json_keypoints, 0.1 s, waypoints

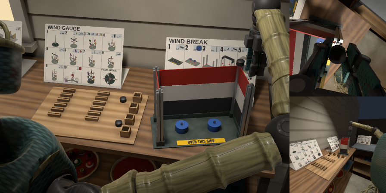R 782 -466 352, 0 0 -100, -87 -50 0, 29. Base. Camera -322 -611 1040, 70 38 -61, 45 -89 -3
{"arm": {"points": [782.0, -465.6, 471.8, 803.6, -453.7, 351.8, 761.2, -478.1, 351.7]}, "base": [0.0, 0.0, 0.000]}

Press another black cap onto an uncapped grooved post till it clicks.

{"arm": {"points": [783.3, -465.2, 465.2, 791.5, -460.7, 345.1, 774.2, -470.7, 345.2]}, "base": [0.7, 0.0, -0.001]}
